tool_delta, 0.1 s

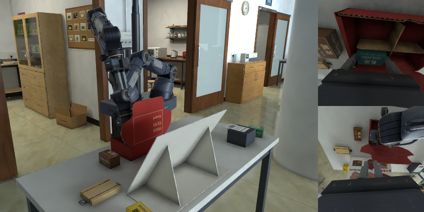R -157 195 1051, 22 97 -14, 55 0 84, 16. L -117 469 1089, 28 93 -25, 68 -1 73, 83. Base. Camera 538, 0 26 97, 100 -1 0

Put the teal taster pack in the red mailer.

R500500500 L503501507500500500494 B500500500
